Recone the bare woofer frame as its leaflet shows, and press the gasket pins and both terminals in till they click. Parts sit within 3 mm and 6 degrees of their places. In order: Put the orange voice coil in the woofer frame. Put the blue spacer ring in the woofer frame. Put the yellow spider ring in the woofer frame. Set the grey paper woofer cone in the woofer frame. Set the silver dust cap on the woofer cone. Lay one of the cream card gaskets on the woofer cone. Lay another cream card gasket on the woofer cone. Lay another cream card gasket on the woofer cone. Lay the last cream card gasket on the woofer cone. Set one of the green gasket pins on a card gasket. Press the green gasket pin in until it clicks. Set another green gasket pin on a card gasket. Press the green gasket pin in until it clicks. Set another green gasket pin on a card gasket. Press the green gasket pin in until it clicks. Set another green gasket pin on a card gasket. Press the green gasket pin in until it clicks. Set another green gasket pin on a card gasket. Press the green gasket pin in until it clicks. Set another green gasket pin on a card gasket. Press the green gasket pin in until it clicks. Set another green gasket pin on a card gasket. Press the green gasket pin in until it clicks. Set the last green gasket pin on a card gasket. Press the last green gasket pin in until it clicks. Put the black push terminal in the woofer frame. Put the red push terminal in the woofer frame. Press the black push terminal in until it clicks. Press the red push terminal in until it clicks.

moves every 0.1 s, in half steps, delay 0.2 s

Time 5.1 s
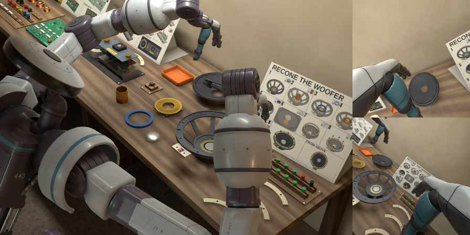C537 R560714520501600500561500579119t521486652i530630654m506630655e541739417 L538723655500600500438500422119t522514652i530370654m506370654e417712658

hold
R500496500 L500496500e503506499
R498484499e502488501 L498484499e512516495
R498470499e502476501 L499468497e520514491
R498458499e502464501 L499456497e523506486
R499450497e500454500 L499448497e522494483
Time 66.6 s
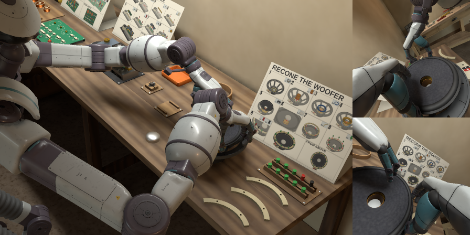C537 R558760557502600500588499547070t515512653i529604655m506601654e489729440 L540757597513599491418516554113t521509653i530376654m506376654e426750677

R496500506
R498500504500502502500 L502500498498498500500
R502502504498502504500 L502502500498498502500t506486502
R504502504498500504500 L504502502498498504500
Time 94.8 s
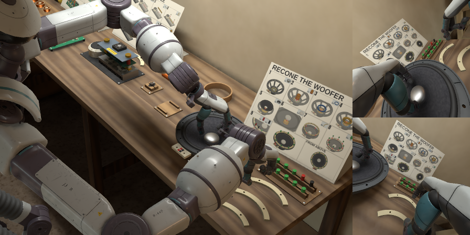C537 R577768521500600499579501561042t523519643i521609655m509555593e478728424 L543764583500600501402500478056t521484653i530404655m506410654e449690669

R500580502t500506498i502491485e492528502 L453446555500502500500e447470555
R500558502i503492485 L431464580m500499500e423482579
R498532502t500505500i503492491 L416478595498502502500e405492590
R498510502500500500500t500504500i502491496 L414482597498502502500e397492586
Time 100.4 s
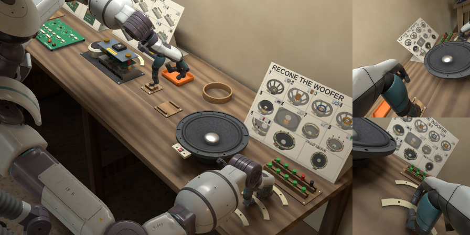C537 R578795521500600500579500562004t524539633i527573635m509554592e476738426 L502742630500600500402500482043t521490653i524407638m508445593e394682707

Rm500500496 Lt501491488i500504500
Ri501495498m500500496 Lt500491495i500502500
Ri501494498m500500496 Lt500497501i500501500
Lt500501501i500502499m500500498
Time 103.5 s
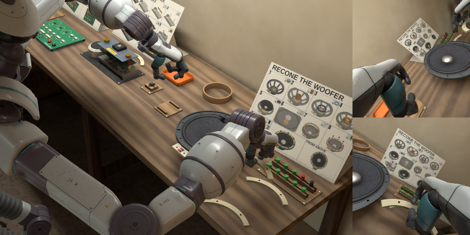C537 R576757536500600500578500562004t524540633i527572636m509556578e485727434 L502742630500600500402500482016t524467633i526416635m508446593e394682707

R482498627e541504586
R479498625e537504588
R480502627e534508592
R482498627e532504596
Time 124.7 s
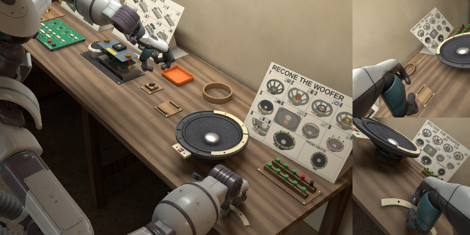C537 R556794513500600500561500579004t524540634i527574636m509554593e463734410 L489742645500600500406500467016t524467633i526416635m508446593e376685713

R500476500t500505498i501494498m500500496
R500454500m500500496
R500432498m500500496
R498410500m500500496
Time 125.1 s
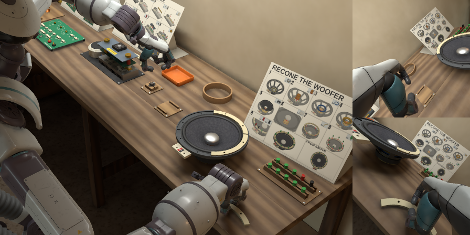C537 R556791513500600500561500579003t524539633i527572635m509554587e464732410 L490742645500600500406500467016t524467633i526416635m508446593e376685713

R498392504
R495394514m500500496e516470505
R492406527500498500500e521474511
R485428547500486500500e530486524
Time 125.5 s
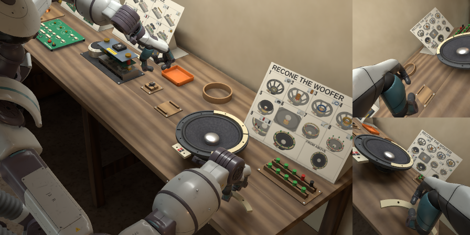C537 R556772513500600500561500579003t524539633i527572635m509554583e465726409 L489742645500600500406500467016t524467633i526416635m508446593e376685713

R478448567500468502500m500501498
R471468588500456502500
R466486602500452500500
R461498613500452500500
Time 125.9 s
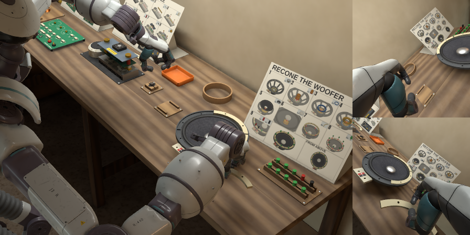C537 R553758522500600500552500585003t524539633i527572635m509554580e470725414 L489742645500600500406500467016t524467633i526416635m508446593e376685713

R459500617500452502500e555518583
R459498617500452502500
R459498615500452500500
R459500615500452500500
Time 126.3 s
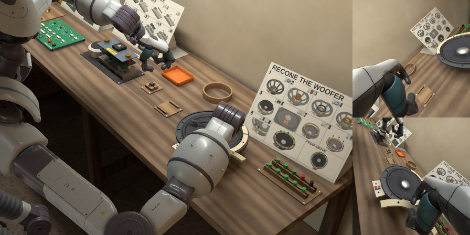C537 R545757545500600500519500598004t524539633i527572635m509555579e482730429 L489742645500600500406500467016t524467633i526416635m508446593e376685713

R459500615500452500500
R459500617500452500500e543504614
R459500617500452502500e539500618
R459498617500452502500e533498624
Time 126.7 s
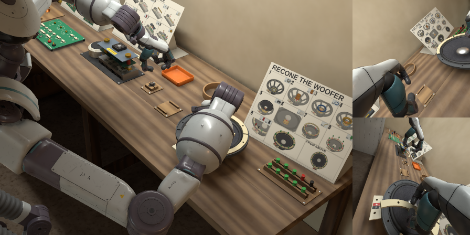C537 R535757572500600500479500598004t524539633i527572635m509555579e494733457 L489742645500600500406500467016t524467633i526416635m508446593e377685713

R459500615500452500500e526498629
R466508600500460498500e517498613
R474526574500470500500e507506584
R483538543500482500500
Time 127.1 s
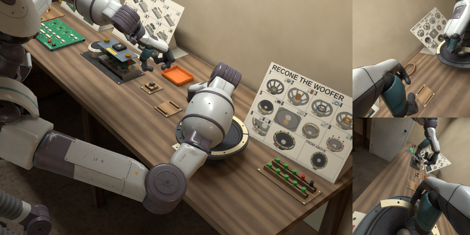C537 R528757594500600500450500587004t524539633i527572635m509555579e500733477 L490742645500600500406500467016t524467633i526416635m508446593e377685713

R493534518
R498526504
hold
hold
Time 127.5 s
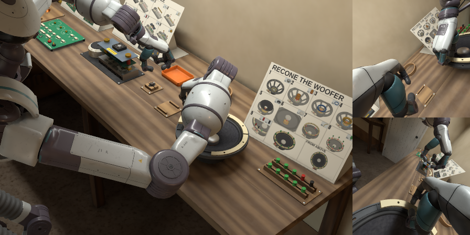C537 R524763605500600500438500578004t524539633i527572635m509555579e500735489 L489742645500600500406500467016t524467633i526416635m508446593e376685713

R500500500
R500500500500498500500
hold
hold
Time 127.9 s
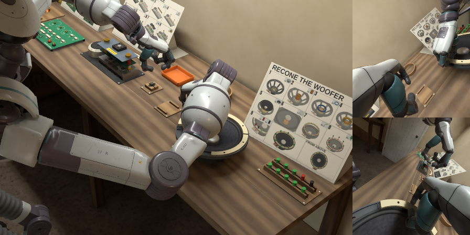C537 R524765605500600500438500578004t524539633i527572635m509555579e500736489 L489742645500600500406500467016t524467633i526416635m508446593e376685713

R500502500500502500500
R500504498502504498500
R500506498504504496500
R500506498504504496500
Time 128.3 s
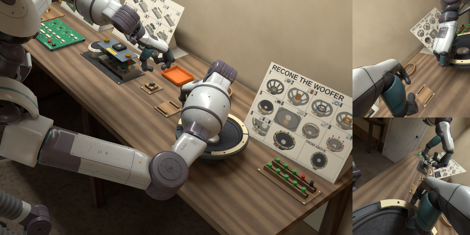C537 R524765605500600500438500578004t524539633i527572635m509555579e500736489 L489742645500600500406500467016t524467633i526416635m508446593e376685713

R500508498502504498500
R500510498
R500512500
R500512500
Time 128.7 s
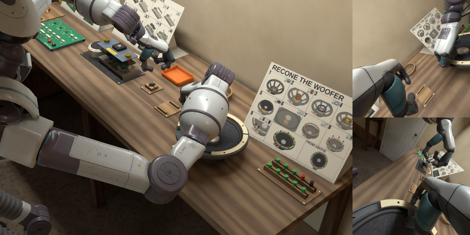C537 R524766605503600502440500580004t524539633i527572635m509555579e499737487 L489742645500600500406500467016t524467633i526416635m508446593e376685713

R500510500
R500506500
R500500500t502506499m500501500
hold
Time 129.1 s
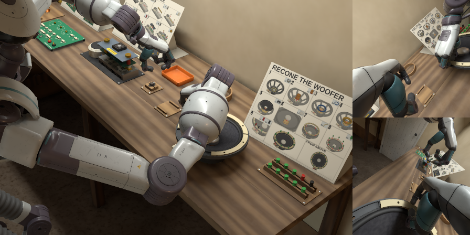C537 R524768605503600502440500580004t524539633i527572635m509555579e499738487 L489742645500600500406500467016t524467633i526416635m508446593e376685713

hold
hold
hold
hold
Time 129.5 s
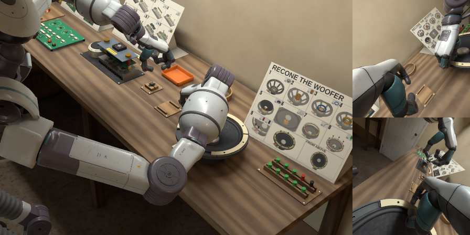C537 R524768605503600502440500580004t525540634i527572635m509556579e499738487 L489742645500600500406500467016t524467633i526416635m508446593e376685713

R496500500500498500500 L493502522500496500500
R494500500500496500500 L483506549500490500500
R494500500500496500500 L471510580500484500500
Rt501504498i501496498 L464512600500480500500e422518509
Rt500501499i500499499 L461514615500478500500e412516507
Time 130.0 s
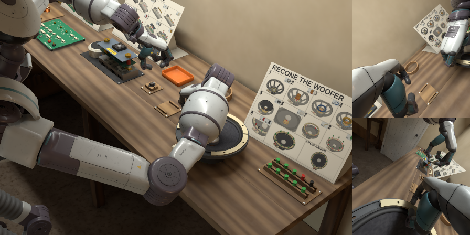C537 R524768605503600502439500579004t525540634i527572635m509556579e499738487 L487743652500600500407500462016t524467633i526416635m508446593e372686714

Rt500499500i500501500 L461514619500478500500
L459514621500476500500
R500496500t500499500i500501500 L459514623502476500500
R500482500i500501500 L459514623502476500500
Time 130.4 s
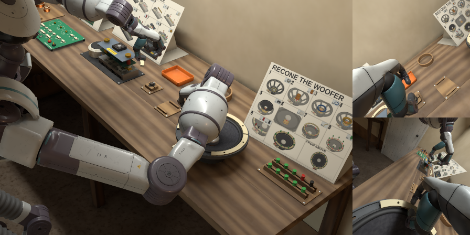C537 R523768605502600502438500579006t524538634i527573635m509556579e499739487 L478746679500600499416499446016t524467633i526416635m508446593e351692715

R500462500t500497500i499503500 L459516621500476500500
R502440498t500494500i499508500m500499506 L459516621500476500500
R506426492500502500500t500496500m500498509 L459514621502476500500
R522434473500518500500t500499500i499505500m500498509 L459514621502476500500
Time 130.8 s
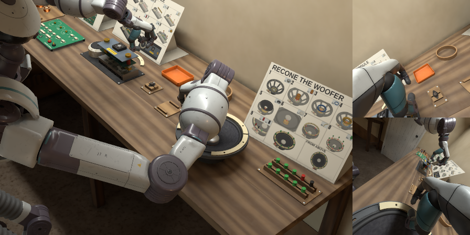C537 R523763605503600502438500579008t524537634i527575635m509556579e500737487 L471749702500600499425499434016t524467633i526416635m508446593e340695715

R541456449500536502500m500500507e500478438 L459514621502476502500
R560476426500552502500m500501505e493484410 L459514619502476502500
R571484412500560502500e486490399 L461512619502476500500
R575490407502564502500m500500502e480496397 L461514619502476500500
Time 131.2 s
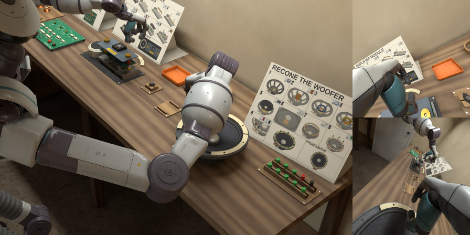C537 R529751598503600502453500588013t524534634i526581635m509554590e501731481 L462752728500600499438499422016t524467633i526416635m508446593e330698713

R575490409502564500500e478492403 L459516621502476500500
R573488409500564500500e477486411 L461522615504476500500
R573488407500562500500e475484417 L466532602504478500500
R575490407500562500500 L475544578502482500500
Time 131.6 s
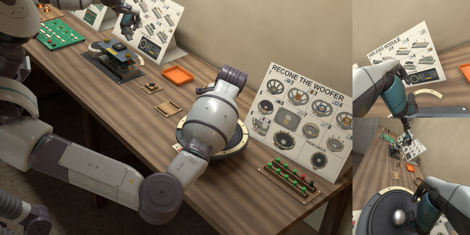C537 R545748578502600501498499600013t524534634i526581635m509554593e497729461 L454755753500600499452499412016t524467633i526416635m508446593e326699712

R575492407500564500500 L481558555502488500500
R573492409500564500500 L490572535
R573490409500564500500 L495582520
R575490409500564500500e481480455 L498590508
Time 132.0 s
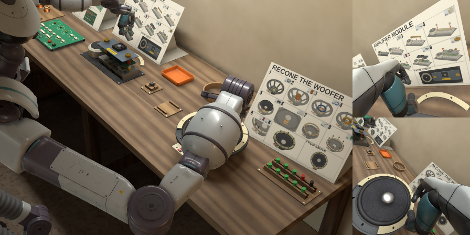C537 R562745556501600501548499587013t524534634i526581635m509554593e491725443 L448768770500600499463499407016t524467633i526416635m508446593e328699713

R575490409500562500500 L500590500
R567490416498558498500 L500572498
R558492428498550498500 L500550498
R543494447498538500500 L500524500
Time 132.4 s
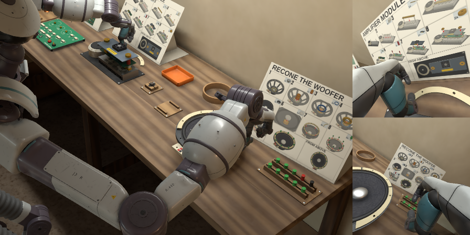C537 R575744539500600501579500562013t524534634i526581635m509554593e488722436 L448784771500600500463500407016t524467633i526416635m508446593e330701713

R528496466498524500500
R513498485498512498500 L500500500
R504500496
hold
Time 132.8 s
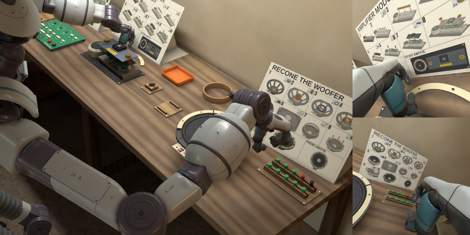C537 R583742528499600501591500540013t524534634i526581635m509554593e488721435 L448788771500600500463500407016t524467633i526416635m508446593e331701713

hold
hold
Rt500497504i500505506m499500505
Rt500484515i500520517m498503525
Rt500469519i504537518m498528550
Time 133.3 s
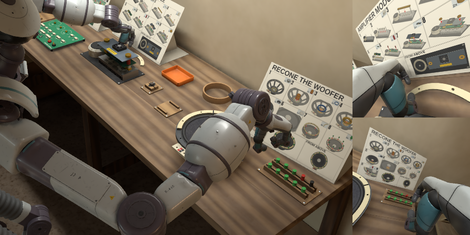C537 R583742528500600500592500540014t524534634i526583637m509554594e487721435 L448788771500600500463500407016t524467633i526416635m508446593e331701713

Rt501462514i507539510m501567553
Rt499470504i506523502m502564534
Rt497484499i505507499m502543511
Rt497492498i502503499m501520500
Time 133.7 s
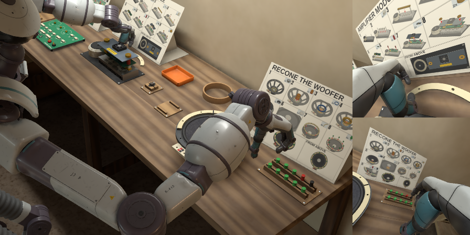C537 R583742528500600500592500540093t525498654i530624655m507598652e487721435 L448788771500600500463500407016t524467633i526416635m508446593e331701713

hold
L500502500
L500506500
L502510498
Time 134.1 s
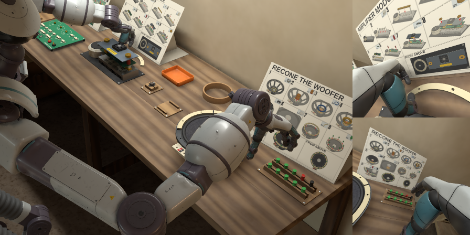C537 R583742528500600500592500540119t522487652i533629654m509629655e488721435 L448788771500600500463500407016t524467633i526416635m508446593e331701713

L502510498
L500512498
L500512500500498500500
L500512500
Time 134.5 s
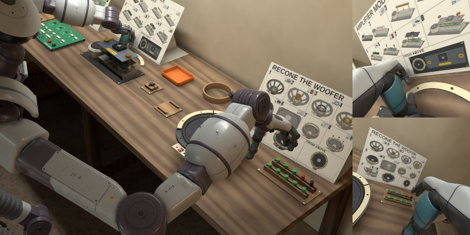C537 R583742528500600500592500540119t521486652i533629654m509630654e487721435 L448790770500600500463500407016t524467633i526416635m508446593e332701713

L500512500
L500512500
L500512500
L500512500
